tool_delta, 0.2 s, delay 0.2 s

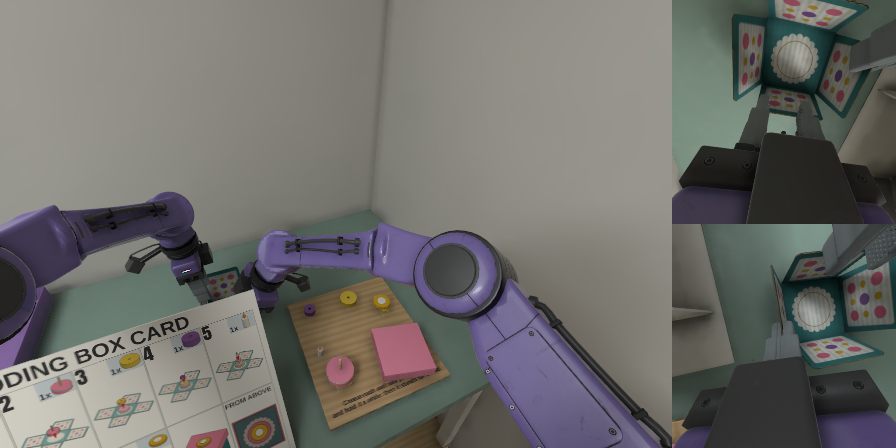R -209 567 423, -52 85 -2, -37 -21 90, 1. L -304 539 468, 5 100 3, 38 1 -92, 35. Base. Camera 641, 0 60 80, 100 0 0

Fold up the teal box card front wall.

R500501500501500500499 L485500500499496500499
